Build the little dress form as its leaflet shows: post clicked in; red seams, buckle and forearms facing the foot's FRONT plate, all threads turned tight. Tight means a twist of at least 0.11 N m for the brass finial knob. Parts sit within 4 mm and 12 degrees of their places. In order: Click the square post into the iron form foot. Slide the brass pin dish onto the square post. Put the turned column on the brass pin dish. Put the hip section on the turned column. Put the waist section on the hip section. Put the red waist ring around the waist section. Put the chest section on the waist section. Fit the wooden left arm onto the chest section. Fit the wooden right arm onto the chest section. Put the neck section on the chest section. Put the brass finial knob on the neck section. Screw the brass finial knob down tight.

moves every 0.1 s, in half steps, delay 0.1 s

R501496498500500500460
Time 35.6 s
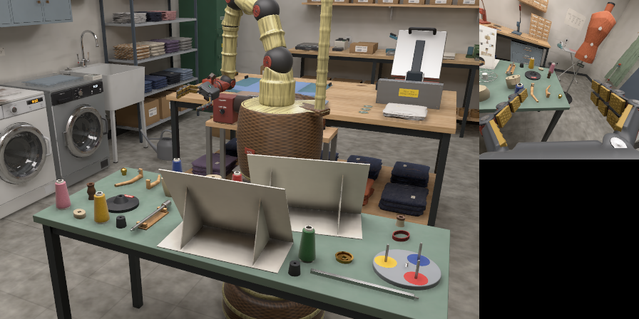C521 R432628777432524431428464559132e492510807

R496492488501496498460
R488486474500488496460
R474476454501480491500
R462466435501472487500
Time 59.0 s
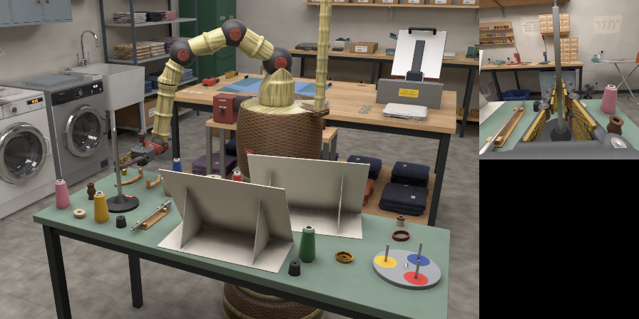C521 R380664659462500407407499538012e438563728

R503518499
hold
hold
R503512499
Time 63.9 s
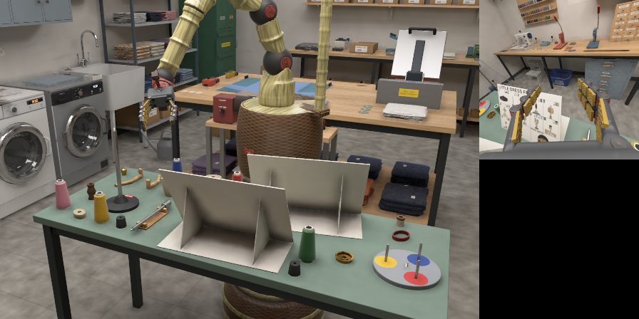C521 R430605610508536407401512496084e477495708

R586506436514484499500
R585506437514484499500
R589508442515484498500
R592510446514484499500
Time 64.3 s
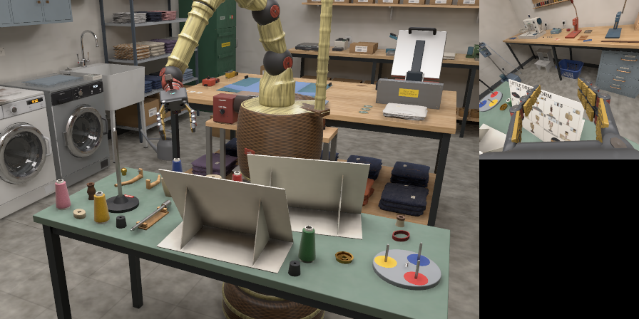C521 R449607595520546414402514485084e484493699

R593512451513484501500
R594512454512486503500
R594514457512486503500
R595514460511486505500
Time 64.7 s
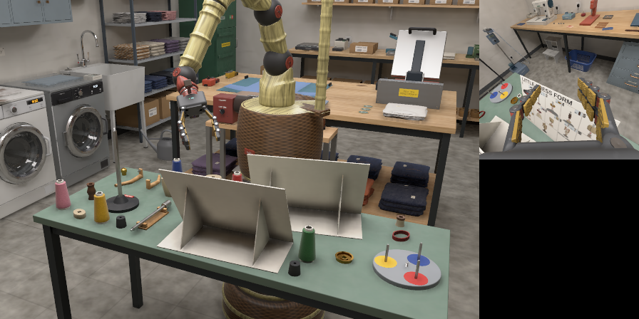C521 R470611583528555422404515476084e493492691

R595516464510488506500
R597518468510488506500
R599520472509488505500
R601520473509488505500
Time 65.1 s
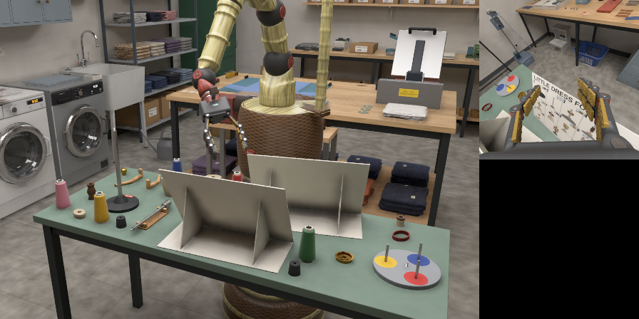C521 R491616574533563430406513468084e502492684

R601522477511488505500
R600522479511488505500
R601526484509488505500
R602526487507490507500
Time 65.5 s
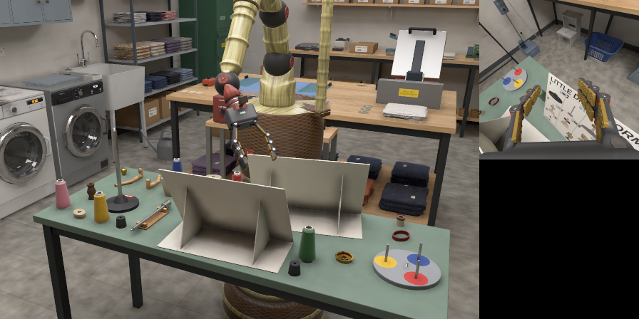C521 R514622568536570438409512461084e512493677

R601528492505490508500
R602528494504490509500
R602530499504490509500
R600530500502490508500
